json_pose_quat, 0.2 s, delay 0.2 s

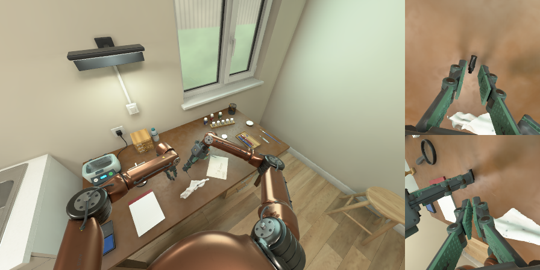R 600 -207 853, 0 72 -69, 1 -69 -72, 4. L 630 -116 795, 0 0 -100, 7 -100 0, 24. Camera 135 -44 1625, 61 -38 -70, -53 -85 0
{"right": {"position": [0.600, -0.207, 0.853], "rotation": [0.392, -0.920, -0.005, -0.002], "gripper": 0.004}, "left": {"position": [0.630, -0.116, 0.795], "rotation": [0.000, -0.999, -0.035, 0.002], "gripper": 0.024}}

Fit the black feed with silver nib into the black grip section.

{"right": {"rotation": [0.391, -0.920, -0.005, -0.002], "gripper": 0.000}, "left": {"position": [0.630, -0.115, 0.783], "rotation": [0.001, -0.999, -0.039, 0.002], "gripper": 0.021}}
